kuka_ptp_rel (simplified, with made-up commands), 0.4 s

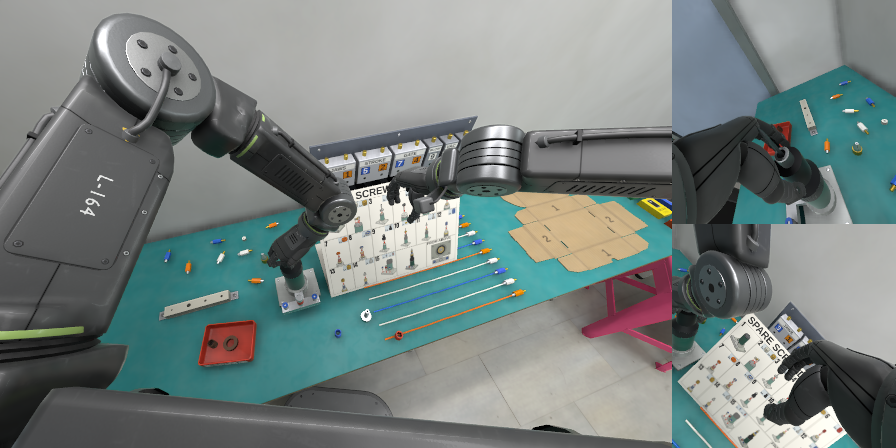R joints 114 49 -115 128 67 -52 59, 462 -101 331, 0 0 -100, 86 50 0, 40, tips 12 13 105, 20 66 105, 5 65 105, -8 34 56, -18 33 50. L joints 111 3 -143 100 116 -77 -153, 423 139 196, 19 15 -97, 63 -78 0, 46, tips 12 -10 104, 20 -69 106, 5 -69 105, -8 -34 55, -18 -33 50. Torso joints 787. Base. Head 4 52. Camera 129 4 700, 61 5 -79, 8 -100 0

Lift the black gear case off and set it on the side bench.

R: GRIP(39.8)
L: PTP_REL {A1 -0.57, A2 0.37, A3 0.20, A4 -1.27, A5 1.25, A6 -0.62, A7 0.72}
L: GRIP(35.9)
L: SET_thumb({thumb_x 0.0, thumb_y -4.7, thumb_z 0.0})
L: SET_index({index_x 0.0, index_y 5.0, index_z 0.0})
L: SET_middle({middle_x 0.0, middle_y 4.3, middle_z 0.0})
